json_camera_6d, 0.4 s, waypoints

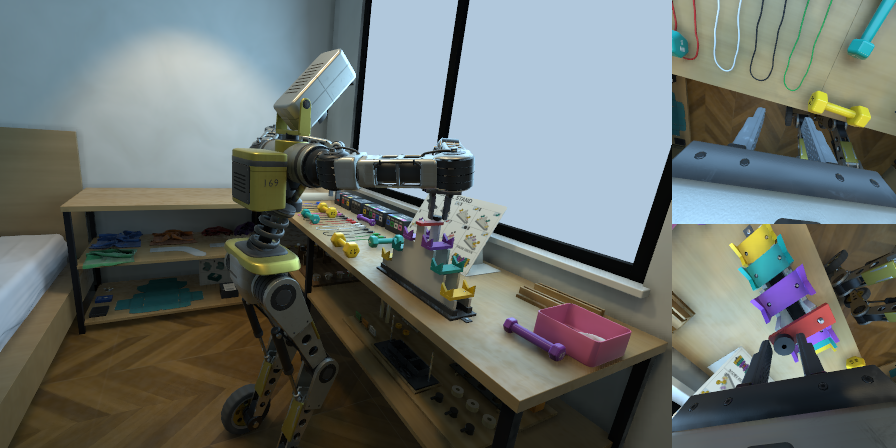R 323 -26 1062, -8 96 25, -99 -5 -11, 35. L -9 -133 1523, -7 96 25, 47 26 -84, 52. Base. Camera 471, 8 -96 -25
{"right": {"position": [0.323, -0.026, 1.062], "rotation": [0.092, 0.260, -0.961, -0.993, -0.052, -0.109], "gripper": 0.035}, "left": {"position": [-0.009, -0.133, 1.523], "rotation": [0.877, -0.058, 0.477, 0.475, 0.258, -0.842], "gripper": 0.052}, "base": [0.000, 0.000, 0.000]}

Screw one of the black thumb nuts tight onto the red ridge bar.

{"right": {"position": [0.323, -0.026, 1.062], "rotation": [0.702, 0.233, -0.673, -0.708, 0.125, -0.695], "gripper": 0.035}, "left": {"position": [-0.009, -0.133, 1.523], "rotation": [0.877, -0.058, 0.477, 0.475, 0.258, -0.842], "gripper": 0.052}, "base": [0.000, 0.000, 0.000]}
